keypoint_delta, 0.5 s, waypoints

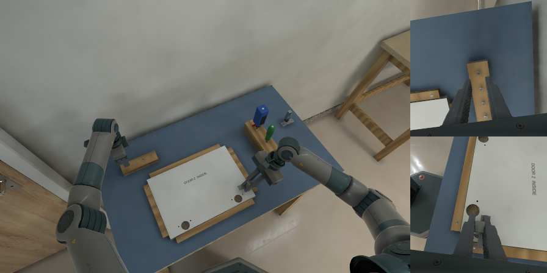R 179 1001 365, -46 86 -23, -45 -1 90, 14. L -343 999 480, 0 100 0, -45 0 89, 28. Base. Camera 1086, 1 85 52, 100 -1 0

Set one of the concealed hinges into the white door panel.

R465517458493499509505499484 L500500500 B500500500
